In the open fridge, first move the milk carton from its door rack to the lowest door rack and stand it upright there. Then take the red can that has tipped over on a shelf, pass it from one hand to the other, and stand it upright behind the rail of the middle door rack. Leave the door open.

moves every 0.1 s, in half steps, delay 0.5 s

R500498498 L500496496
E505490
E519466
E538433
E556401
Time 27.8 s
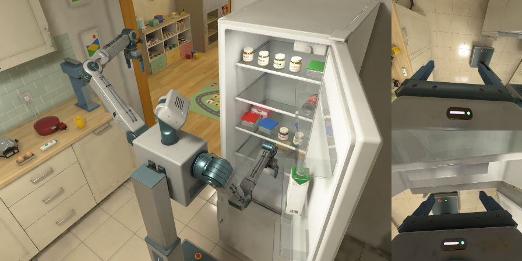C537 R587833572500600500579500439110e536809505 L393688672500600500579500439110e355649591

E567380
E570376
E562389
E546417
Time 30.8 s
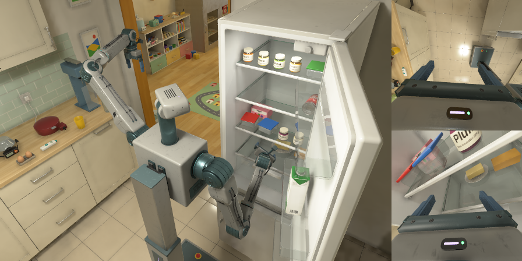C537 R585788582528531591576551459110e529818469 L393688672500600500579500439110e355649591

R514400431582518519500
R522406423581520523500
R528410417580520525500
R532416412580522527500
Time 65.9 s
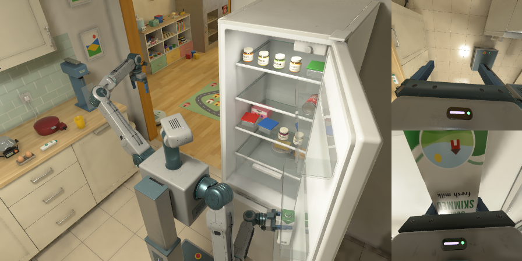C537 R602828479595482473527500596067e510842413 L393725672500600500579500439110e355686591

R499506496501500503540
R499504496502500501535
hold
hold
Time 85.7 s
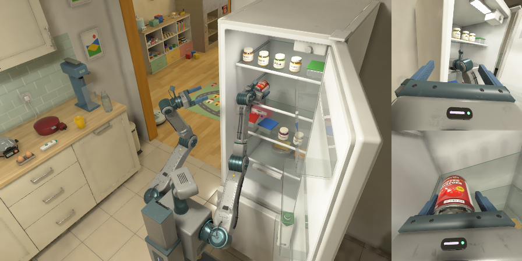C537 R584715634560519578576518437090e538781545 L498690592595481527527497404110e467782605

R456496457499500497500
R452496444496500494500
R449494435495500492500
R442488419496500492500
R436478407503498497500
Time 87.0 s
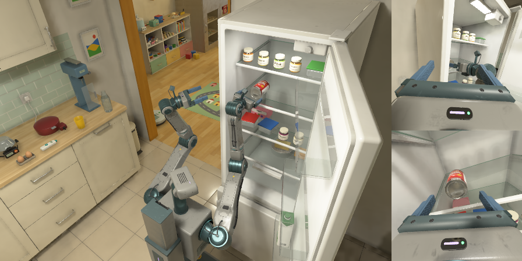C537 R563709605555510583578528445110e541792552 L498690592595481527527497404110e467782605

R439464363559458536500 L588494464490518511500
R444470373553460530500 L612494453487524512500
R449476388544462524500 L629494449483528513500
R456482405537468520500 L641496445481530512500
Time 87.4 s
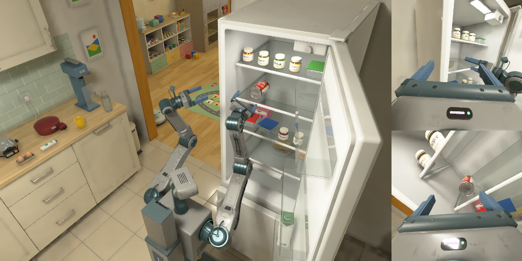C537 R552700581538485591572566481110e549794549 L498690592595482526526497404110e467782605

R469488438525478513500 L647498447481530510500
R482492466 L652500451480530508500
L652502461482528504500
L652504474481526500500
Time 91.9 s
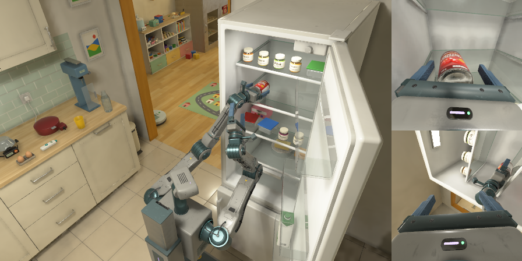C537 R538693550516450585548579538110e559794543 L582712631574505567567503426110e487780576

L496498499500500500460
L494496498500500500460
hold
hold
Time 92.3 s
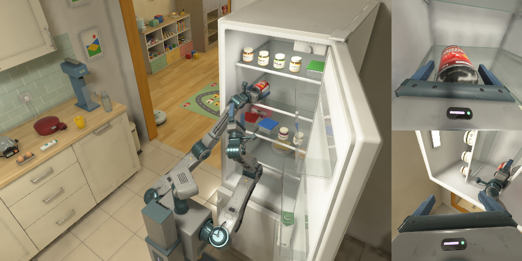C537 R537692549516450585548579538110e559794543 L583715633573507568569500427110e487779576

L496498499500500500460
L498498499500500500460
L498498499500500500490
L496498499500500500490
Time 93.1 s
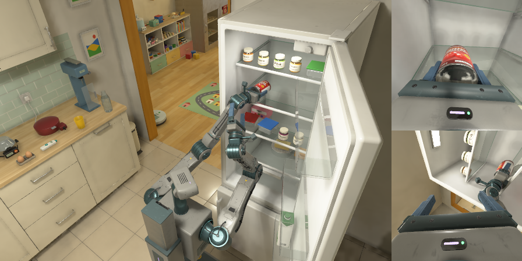C537 R537692550516450585548579538110e559794543 L583715633572507569569500427074e487780576

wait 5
L492484493504500495500
L489466483505502487500
L481448459499508480500
L470438430488516474500
L458432400476526472500
L446432378467532473500
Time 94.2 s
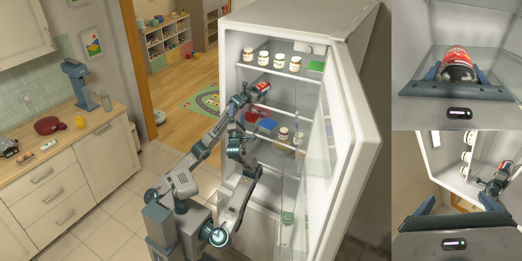C537 R538693550516450585548579538110e559794543 L583715633572507569569500427074e487779576

L435434368464534476500
L422436363467534480500
L404438370474532484500
L388440381481530489500
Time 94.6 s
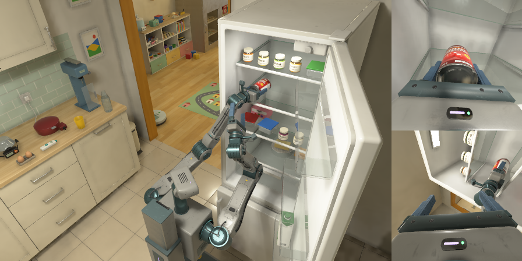C537 R538693550516450585548579538110e559793543 L580708626576501564564491424074e488781576

L372446401494530494500
L360452424510530495500
L360466458539526499500
L373480486566522500500
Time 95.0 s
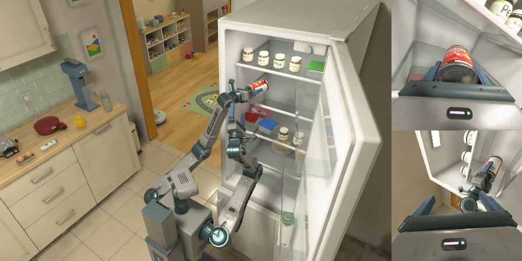C537 R538693550516450585548579538110e559793543 L570698605587502549546468418074e487780576

L407500498586518503500
L441512498597518503500
L469522491602518501500
L481524487601518496500
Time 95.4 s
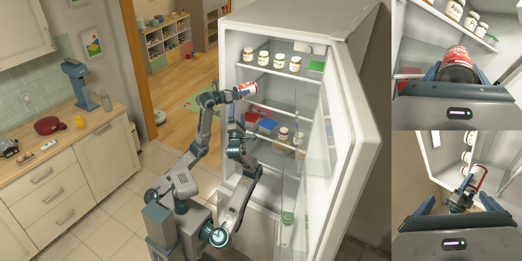C537 R538692549516450585548579538110e559794543 L550689588594499533530465411074e484778579

L486524484597516490500
R496500501 L486524484593514485500
R494512523497496501500 L486522484585512482500
R492526546493494502500 L486520484577510481500
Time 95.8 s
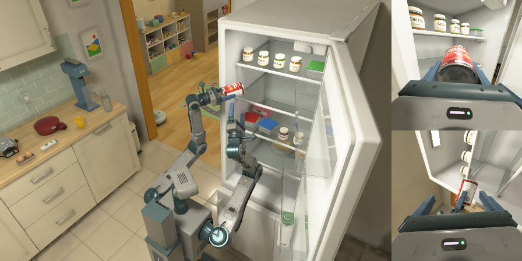C537 R537693550516450585548579538110e559794543 L535690587598488519520510403074e482783590

R492536563490490503500 L486518486567508479500
R491538567488490504500 L485516488556506480500
R491536561488492504500 L483512488547504481500
R491530550490492503500 L487508489538504484500
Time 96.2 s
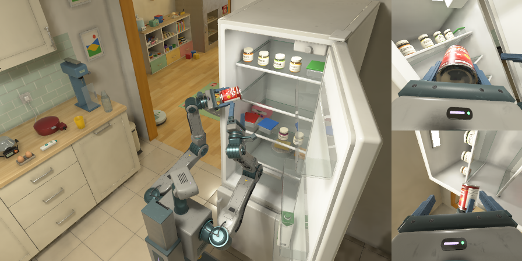C537 R537693550516450585548579538110e559794543 L533694585598478500513560421074e483793597

R493520531 L489504490526502488500
R495510515497498501500
hold
hold
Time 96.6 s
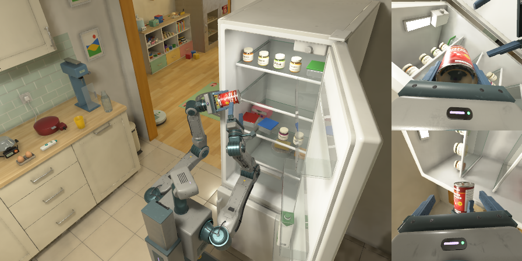C537 R537699560512455589544582536110e556799548 L531698583595471486518583448074e484801602

hold
hold
hold
hold
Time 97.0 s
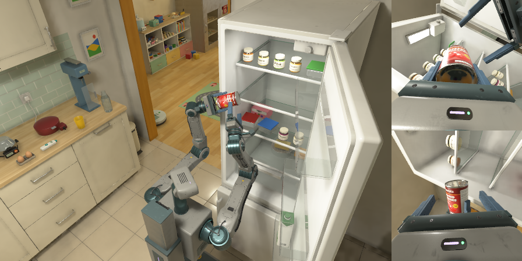C537 R536702566510458590542584534110e554804551 L530699582593468480523589460074e485805604

L499496496
hold
hold
L499496497
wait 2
R500486517
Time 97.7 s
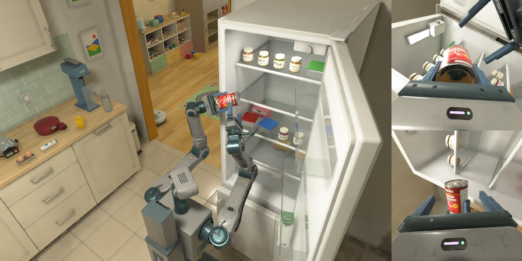C537 R536702566511459590542584534110e554803551 L530699582593468480523589460074e485805604

R502474537501500503500
R504468554
R504468561
R504470559
R504472553500500500460
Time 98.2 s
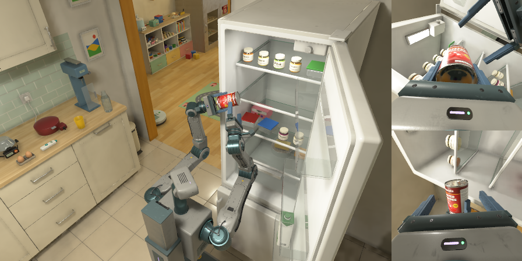C537 R536702566511458590542584534110e554803551 L530699582593468480523589460074e485806604

R503474544501500498460
R502478535501500498460
R501486522500500500460
R498492510500500500460
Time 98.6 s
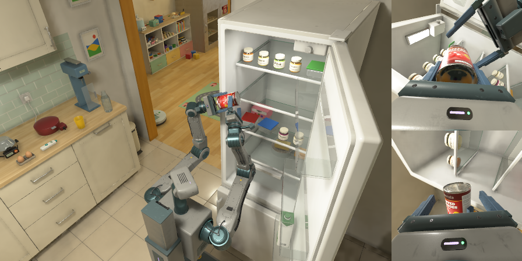C537 R537698575511458590541585534110e551803552 L530699582593468480523589460074e485806604

R497494501502500501490
R498494499502500501490
R498494499502500501490
hold
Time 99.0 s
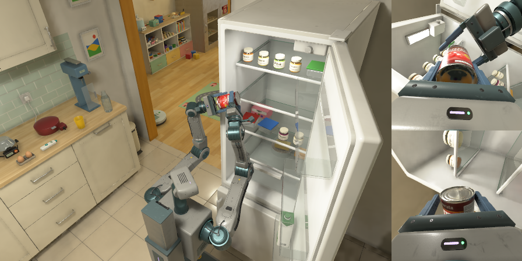C537 R538694583511459590542584533077e548802553 L530699582592467480523589460074e485806604

hold
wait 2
L498500493499502502526
hold
hold
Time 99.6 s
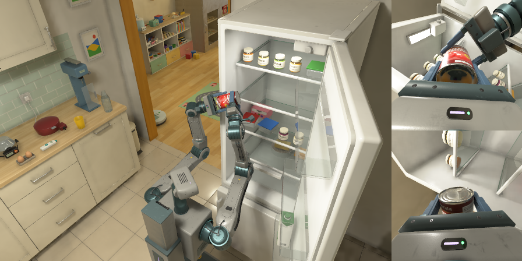C537 R538694583511459591542585533075e548802553 L530699582592467481524589460074e485805604

hold
hold
hold
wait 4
L475506506
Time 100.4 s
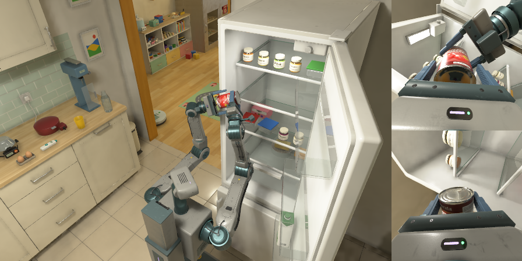C537 R538694584511459590542584534075e548802553 L530699581593467481523589460100e485805604

L449516511
L420526520
L405532527
L402526541501496498500
R499496496501504498500 L409518558501490498500
R516496478501516492500 L424504570499484497500
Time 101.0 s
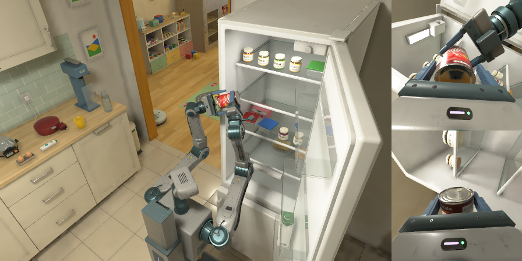C537 R538694583511459590542584534075e548802553 L529700582593468480523589460100e485806604

R536496460500532483500 L435494574499482497500
R560496434496550475500 L446490572497482497500
R577498415494564470500 L456488563497484497500
R590502398490576469500 L471490540499488497500
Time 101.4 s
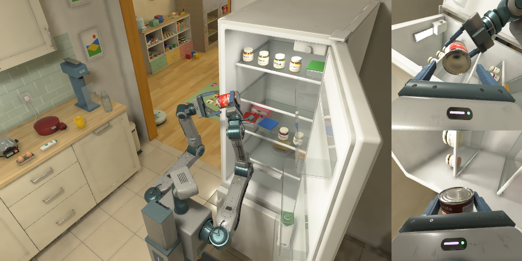C537 R538694584511459590542584534075e548802553 L514705588593467482524588460100e477809613

R596506386486582467500 L484494520
R602510377480586472500
R602514371477588477500
R601520366473588482500
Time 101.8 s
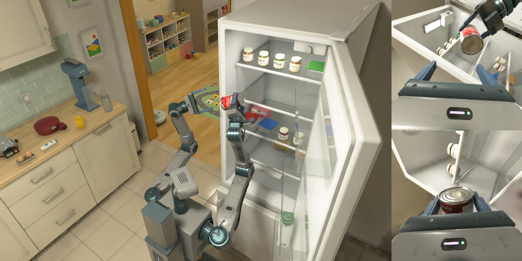C537 R546694575527458587559578520075e550801552 L502705602593465492529587461100e464810623

R596524363469586487500
R593528359464584493500
R590532358462582499500
R584538356458582504500
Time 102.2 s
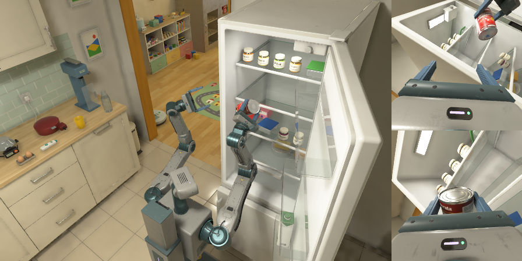C537 R563696557557458570572566480075e554799549 L501704604593465495531587462100e462810625

R579540356456580510500
R574544361454576515500
R566544364454570522500
R556542375455564524500
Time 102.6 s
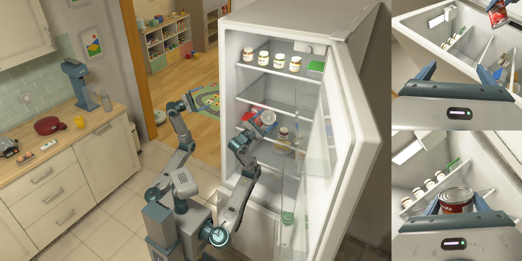C537 R577700537581464547559555441075e558798546 L501704605593465495531587462100e462810625

R548538385459556526500
R538534401463548525500
R531530415468540523500
R525526430472534520500
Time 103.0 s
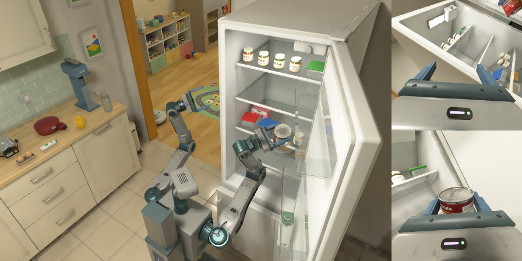C537 R591708514596477515523537410075e564798542 L501704604593465495531587462100e462810625

R518520445477526517500
R511512464485518512500
hold
hold
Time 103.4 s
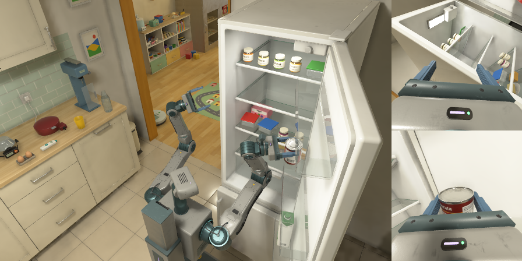C537 R599715496599492487489515402075e570798536 L501704604593465495531587462100e462810625

hold
R496496499500500500500
hold
R494508498
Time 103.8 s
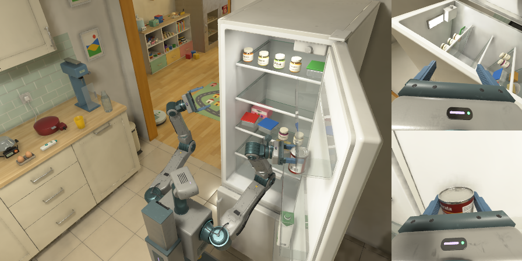C537 R602719488597498474474501403075e574799533 L501704604593465495531587462100e462810625

R492532497
R492556497
R496576499
R496580499
R496576499
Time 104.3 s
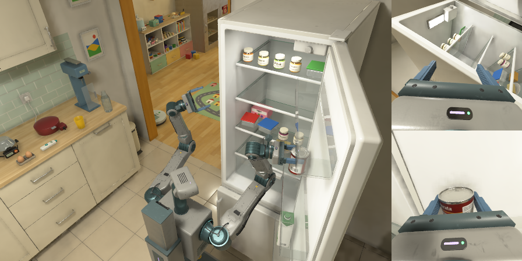C537 R602719487596499473473500404075e575799533 L501704604593465495531587462100e462810625

R496562499
R496548499
R497530497
hold
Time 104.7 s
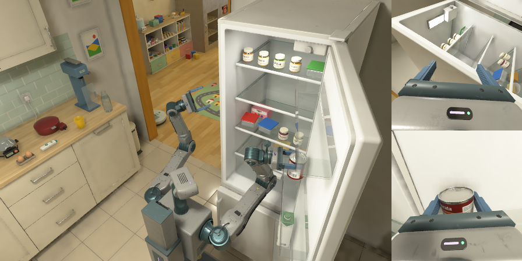C537 R602730487596498473473500404075e578809534 L501704604593465495531587462100e462810625

R496504499498500499536
R496498499
hold
hold
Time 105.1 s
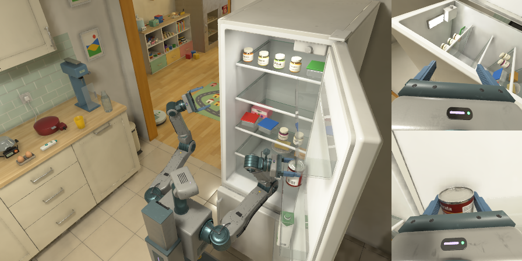C537 R602739487596499473473500404075e581816535 L501704604593465495531587462100e462810625

hold
hold
hold
hold
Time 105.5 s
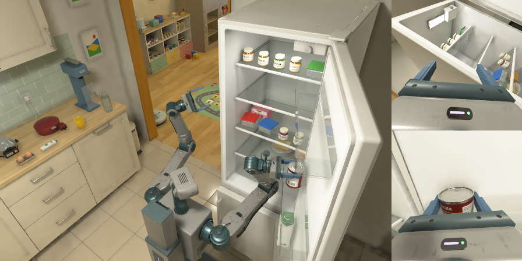C537 R602741487596498473473500404094e581818534 L501704604593465495531587462100e462810625

R473494505
R447488513
R420484522
R406480526
R404480525
R411482523
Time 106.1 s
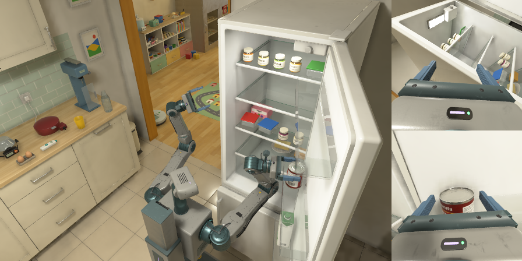C537 R602741487596498473473500404110e581818535 L501704604593465495531587462100e462810625

R421486518
R435488515
R456492510
R478494503
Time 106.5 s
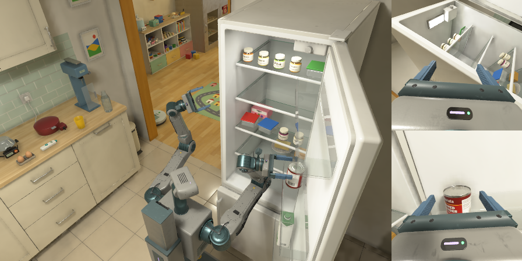C537 R591739490596498473473500404110e570814544 L501704604593465495531587462100e462810625

hold
hold
hold
hold
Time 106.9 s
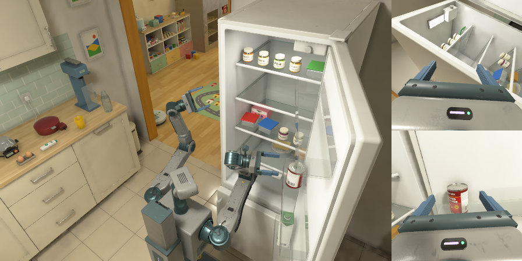C537 R578737494596498474474500404110e553809554 L500704604593465495531587462100e463810625

hold
hold
hold
hold
